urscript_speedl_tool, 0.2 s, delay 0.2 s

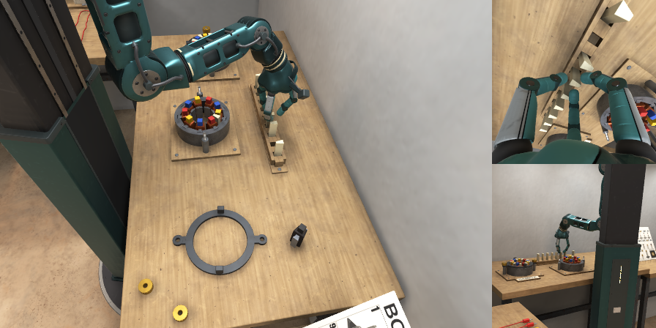R 102 582 650, 0 100 0, -99 0 -15, 26, tips 0 -21 152, 18 11 152, -18 11 152. Base. Camera 665, 4 78 62, 100 -5 0

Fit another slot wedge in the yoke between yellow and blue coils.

speedl(in_tool([0.001, 0.002, 0.001, 0.00, 0.00, 0.00]), a=5)
rq_move(236)
set_thumb([0.000, 0.016, 0.000])
set_index([0.000, 0.003, 0.001])
set_middle([0.000, 0.004, 0.002])
set_base([0.000, 0.000, 0.00])
